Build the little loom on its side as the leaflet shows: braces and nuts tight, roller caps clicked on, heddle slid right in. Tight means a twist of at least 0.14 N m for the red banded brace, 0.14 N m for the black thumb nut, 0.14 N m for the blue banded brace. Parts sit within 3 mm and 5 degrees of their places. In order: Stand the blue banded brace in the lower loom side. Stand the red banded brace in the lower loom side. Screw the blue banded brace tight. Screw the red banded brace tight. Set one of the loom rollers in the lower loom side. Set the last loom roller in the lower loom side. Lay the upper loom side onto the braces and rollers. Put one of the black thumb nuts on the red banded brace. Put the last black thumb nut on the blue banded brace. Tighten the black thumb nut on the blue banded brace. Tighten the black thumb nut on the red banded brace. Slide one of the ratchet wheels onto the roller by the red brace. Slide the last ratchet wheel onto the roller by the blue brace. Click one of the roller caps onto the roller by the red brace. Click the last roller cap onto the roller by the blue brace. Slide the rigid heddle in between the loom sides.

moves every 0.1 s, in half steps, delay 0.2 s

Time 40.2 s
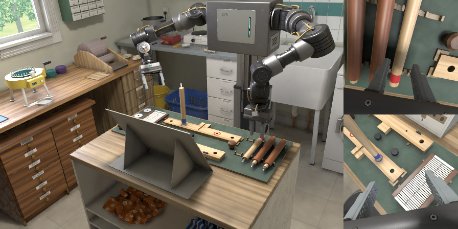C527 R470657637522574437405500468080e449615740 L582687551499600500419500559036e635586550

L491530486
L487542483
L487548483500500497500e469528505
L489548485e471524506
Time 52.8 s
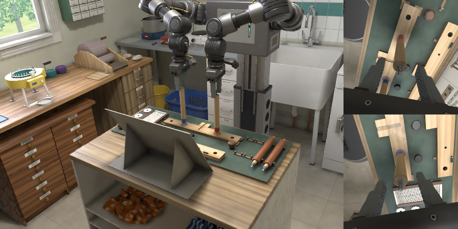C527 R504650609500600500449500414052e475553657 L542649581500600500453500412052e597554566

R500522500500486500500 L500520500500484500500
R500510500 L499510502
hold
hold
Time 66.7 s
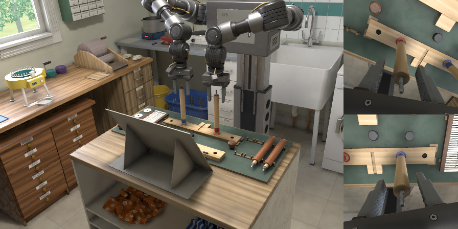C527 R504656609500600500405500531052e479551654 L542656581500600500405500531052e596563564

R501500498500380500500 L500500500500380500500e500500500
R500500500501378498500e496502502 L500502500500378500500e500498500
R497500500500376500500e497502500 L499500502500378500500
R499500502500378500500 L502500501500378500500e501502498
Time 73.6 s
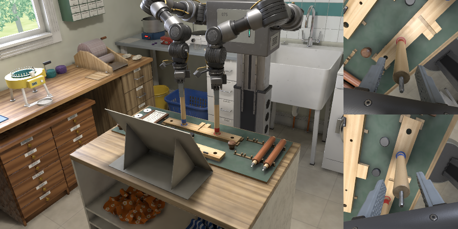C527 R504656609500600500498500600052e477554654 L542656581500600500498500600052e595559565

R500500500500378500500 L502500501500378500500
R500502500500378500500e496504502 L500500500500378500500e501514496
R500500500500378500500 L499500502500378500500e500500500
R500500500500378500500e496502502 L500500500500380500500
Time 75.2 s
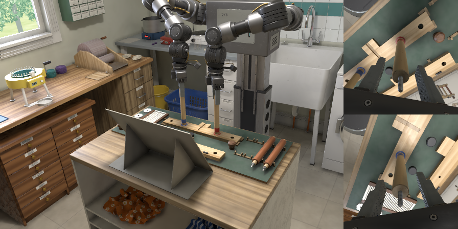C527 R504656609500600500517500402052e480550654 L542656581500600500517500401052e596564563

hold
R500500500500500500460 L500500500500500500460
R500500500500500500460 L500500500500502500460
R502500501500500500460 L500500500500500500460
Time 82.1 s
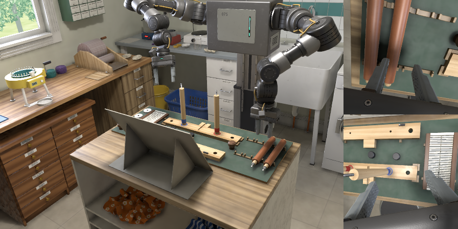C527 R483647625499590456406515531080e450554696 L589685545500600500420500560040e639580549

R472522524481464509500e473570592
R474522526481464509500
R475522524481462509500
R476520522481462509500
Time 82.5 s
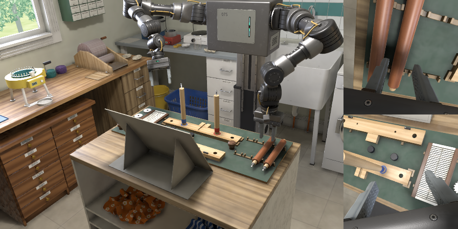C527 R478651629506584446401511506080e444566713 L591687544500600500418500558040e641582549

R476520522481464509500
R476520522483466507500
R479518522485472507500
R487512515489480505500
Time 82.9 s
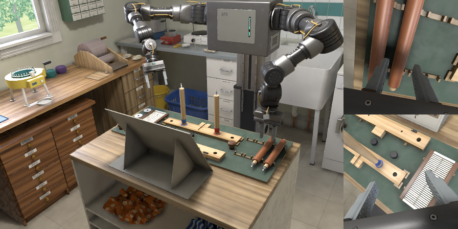C527 R473655634516578439402504480080e442576729 L591687544500600500419500558040e641582549

R494506508493488503500
R499502502497494500500
hold
R500500500 L500500500
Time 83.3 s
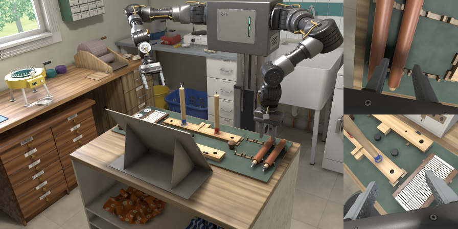C527 R471657637521574436405500468080e443580736 L591687544500600500419500558040e641582549

hold
hold
hold
hold
L500498500
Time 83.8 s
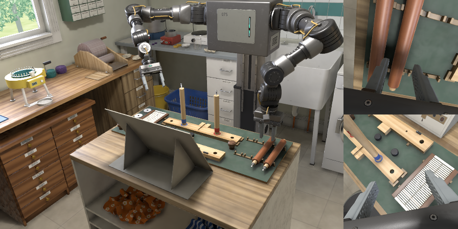C527 R470657637522574436405500468080e443580737 L591687544500600500419500558040e641582549

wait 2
L500500503
hold
L500502500
L498506496
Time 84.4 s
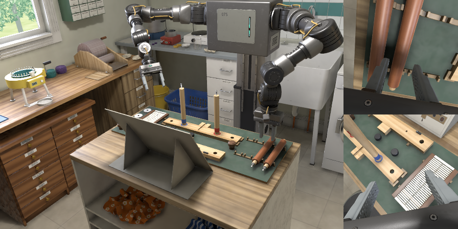C527 R470657637522574436405500468080e443580737 L591687544500600500419500558040e641582549

L496514492
L492528487498502499500e487528501
L488542482e484544501
L486548482
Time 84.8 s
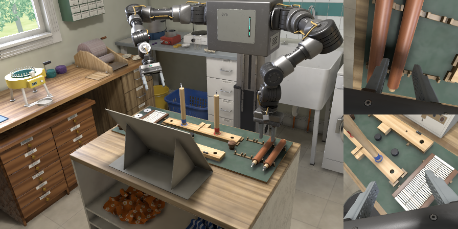C527 R470657637522574436405500468080e443580737 L591688543500600500418500558040e640583549

L489546485
L493542490
L496540492
L498526496
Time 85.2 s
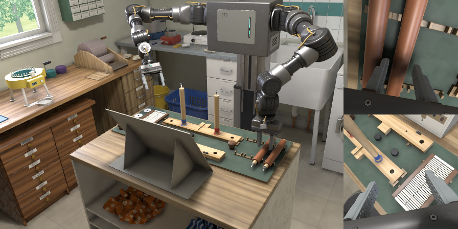C527 R470657636522574436405500468080e443580737 L589697540501600500419501559040e637591550

hold
hold
hold
L500498500500500500460
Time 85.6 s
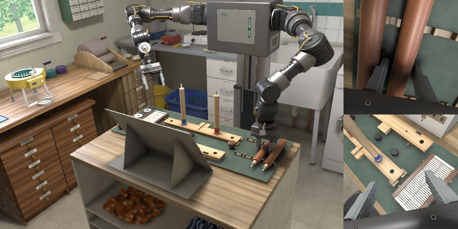C527 R470657637522574436405500468080e443580737 L588702539500600500419501559040e635595550

hold
hold
hold
L500498500
L500488500
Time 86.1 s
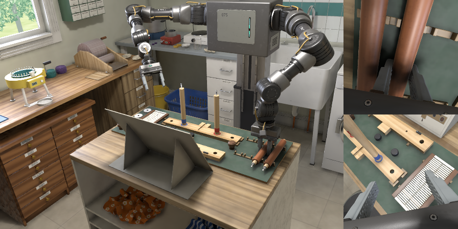C527 R470657637522574436405500468080e443580737 L588702539501600500419501559027e635594550

L500474500
L498454503498502503500
L498440506497504508500
L493440513494508515500
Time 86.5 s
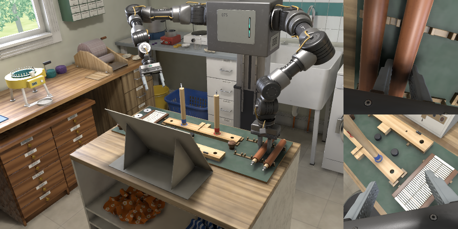C527 R470657636522574437405500468080e443580737 L588699539500600499419501559027e635593550

L489448519489510522500
L484460523484514528500
L481464526484516533500
L482466529484516533500
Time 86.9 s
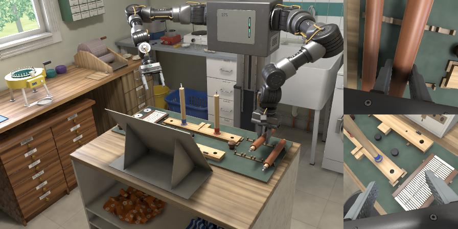C527 R470657637522574436405500468080e443580737 L586688542489599494423496563027e644587549

L482466529484516533500e573500508
L480466528483516534500e572506513
L481466530483518534500
L482466532483518534500
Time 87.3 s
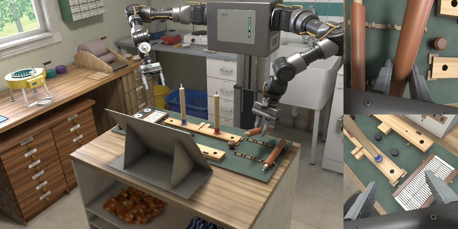C527 R470657637522574436405500468080e443580737 L582682547467593485432488573027e658586551

L481464530483518534500
L481466530484516535500
L481470533484518535500
L478474534481518536500
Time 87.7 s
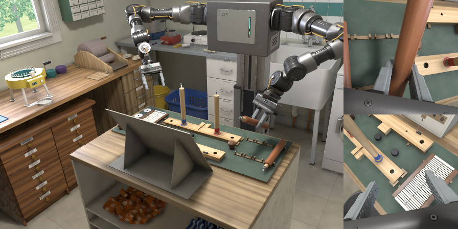C527 R470657637522574436405500468080e443580737 L578675553444581480445483582027e671590554

L476476537481518536500
L474482540481516536500
L472486542483516534500
L472488542483518534500
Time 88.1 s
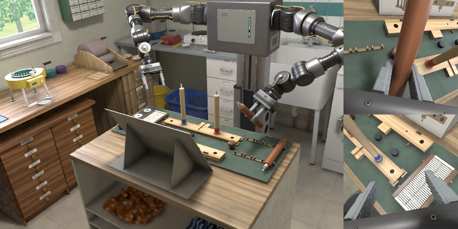C527 R470657637522574436405500468080e443580737 L574670560425563479459482589027e682597559

L472488542483518534500e496550512
L473490544481518536500e489552509
L473488544481516536500
L474488546481516536500
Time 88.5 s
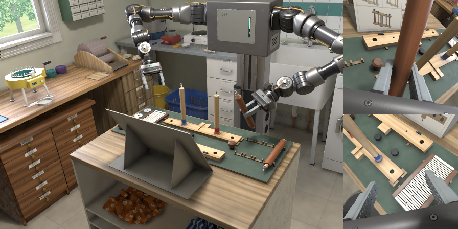C527 R470657637522574436405500468080e443580737 L568667568411542482474485595027e684607562

L473486544483516534500
L472488546484516533500
L465490549485514531500
L456492554487508525500
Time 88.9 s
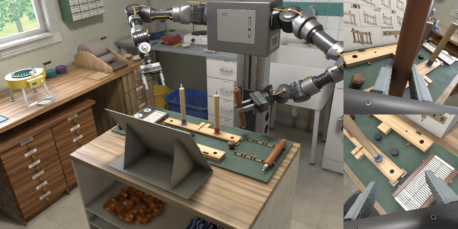C527 R470657637522574436405500468080e443580737 L563665577402518489487493599027e680617564

L443494558490502517500
L429496564495496511500e422570513
L418500566498492506500e407574519
L410502570499488502500e399580531
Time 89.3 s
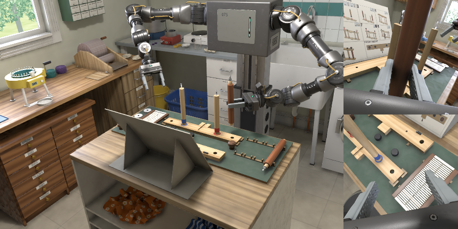C527 R471657636522574437405500468080e443580737 L554663587400502492492500600027e671629566

L406502572500488500500e396584545
L407500574500486500500e393582556
L407500574500486500500
L407502571500486500500
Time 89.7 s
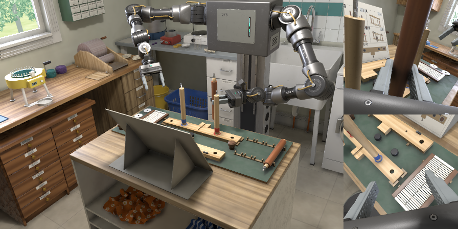C527 R470657637522574436405500468080e443580737 L536664601401500485485500599027e653644572

L407502571500486500500
L405502570500486500500e391552589
L405502562500486500500
L401500545500488500500
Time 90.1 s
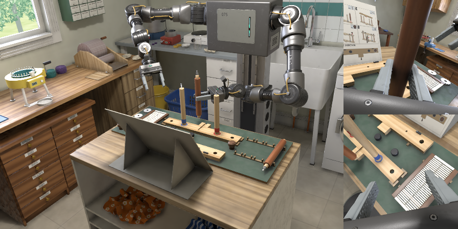C527 R470657637522574436405500468080e443580737 L517664615403500476476500597027e631659587

L400502526501488498500
L399502503501488498500
L403508487501488498500
L425516481500492500500
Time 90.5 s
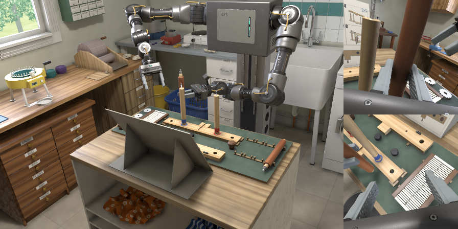C527 R470657637522574436405500468080e443580737 L498664623405500468468500595027e611664603

L455524484500496500500
L480520490
hold
hold
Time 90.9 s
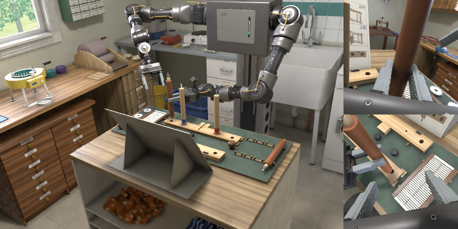C527 R470658637522574436405500468080e443580737 L484668620407500463463500593027e600663610

hold
hold
L500504500
L501510498
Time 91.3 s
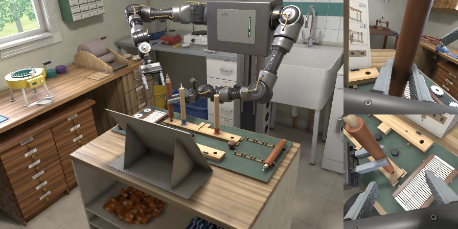C527 R470657637522574436405500468080e443580737 L484668619407500463463500593027e599663611

L501516498
L501516498
L500510500
hold
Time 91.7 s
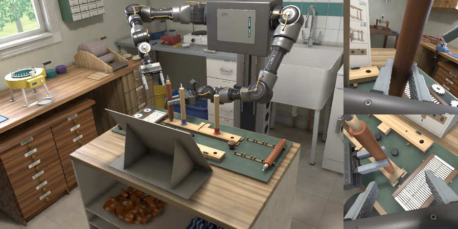C527 R470657637522574436405500468080e443580737 L484671619407500463463500593027e600663611

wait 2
L500504500
L500508500
L500512500
L500510500
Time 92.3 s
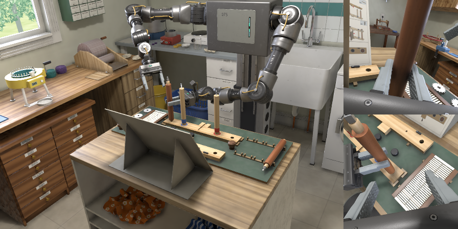C527 R470657637522574436405500468080e443580737 L484672619407500463463500593027e600663612

L502506501
L502502501499500502516
hold
L501500498
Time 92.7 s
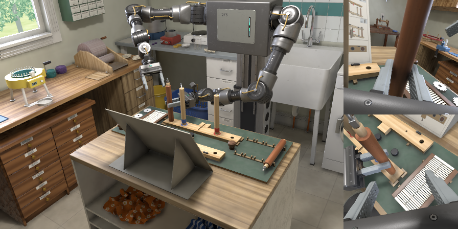C527 R470657637522574436405500468080e443580737 L484674619407500463463500593027e600664613

hold
hold
hold
L502500501
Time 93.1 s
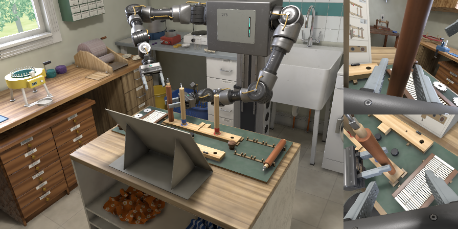C527 R470657637522574436405500468080e443580737 L484674619407499463463500593043e600664613

L512498504e502498494
L526496509
L550490516
L571484522501502498497
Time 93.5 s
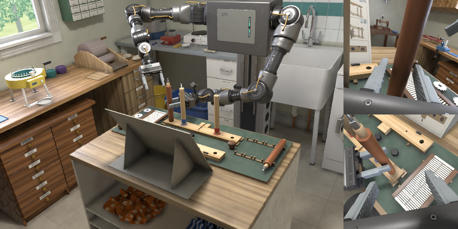C527 R470657637522574436405500468080e443580737 L485674619407499463463501593043e600664612

L589480517501508498500
L595476505501512498500
L599480483502514494500
L600484464503516490500e590474407
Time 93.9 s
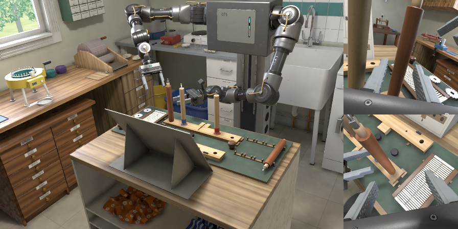C527 R470657637522574436405500468080e443580737 L497671623406501465465500594043e609666608

L597490447503514482500e591458398
L596496439505510479500e590448402
L594498435505508476500
L595500433505508476500
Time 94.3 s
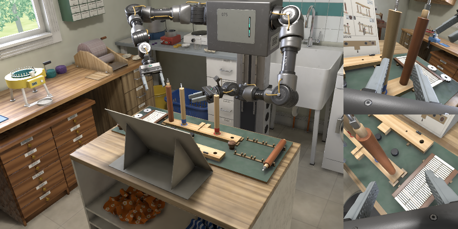C527 R470657637522574436405500468080e443580737 L516668618404508474474501597040e626662592

L594500432506508475500
L594502432506506475500e593396416
L591502432506504475500
L587504434507502473500
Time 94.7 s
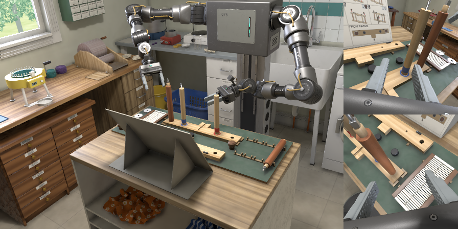C527 R470657637522574436405500468080e443580737 L535668605405525480479501598040e645648574

L578508436510500473500
L570510437513494472500e554386455
L560516437516488472500
L555518438517484470500
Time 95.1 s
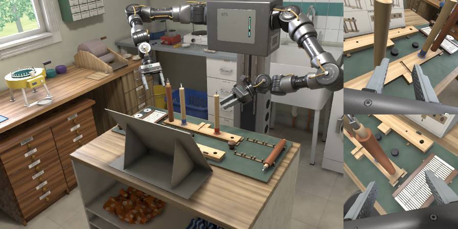C527 R470657637522574436405500468080e443580737 L552669592411542483481499598040e662627562

L550520438518482468500
L546520440518480468500
L547522438518478468500e492418480
L549522439518478468500e491432486
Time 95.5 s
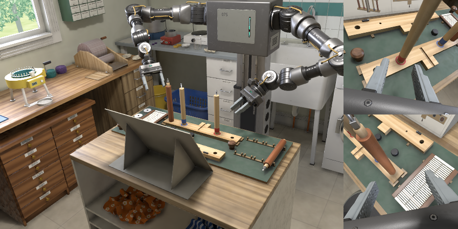C527 R470657637522574436405500468080e443580737 L563672581422559481471493595040e667608556

L549520439518478468500e481432486
L548520441518478468500e475436484
L548520441518478468500e475450490
L549520442518478468500e482466494
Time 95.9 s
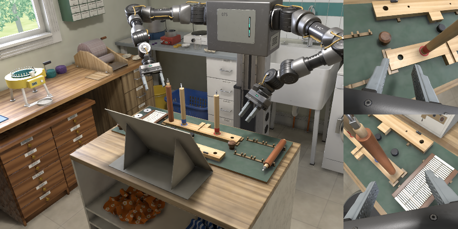C527 R470657637522574436405500468080e443580737 L572676569438576479456489589040e666594553

L551518440519478467500e481470492
L549518442519478467500e473474493
L549516442518478468500e470472491
L548516444518478468500
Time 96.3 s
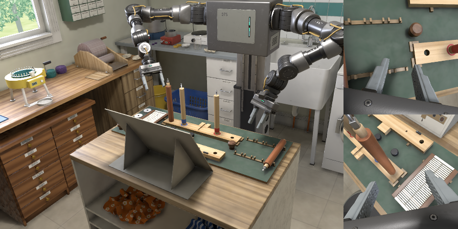C527 R470657637522574436405500468080e443580737 L582680558458589482442489580040e663587552

L548514444518480468500
L549516446517480470500
L546514450516480472500
L543514454516482475500e468512497
